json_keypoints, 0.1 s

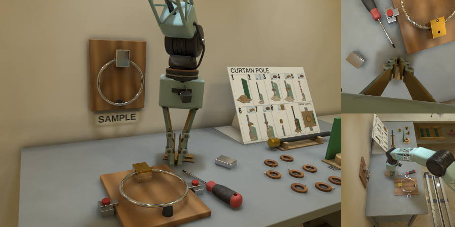R 719 -752 24, 0 0 -100, 43 91 0, 8. Camera 44 -387 383, 86 -43 -28, -43 -90 6
{"arm": {"points": [718.9, -752.6, 143.8, 712.6, -765.3, 23.8, 724.6, -739.6, 23.8]}}

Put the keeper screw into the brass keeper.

{"arm": {"points": [718.0, -751.9, 144.8, 712.1, -764.0, 24.8, 723.5, -739.6, 24.8]}}
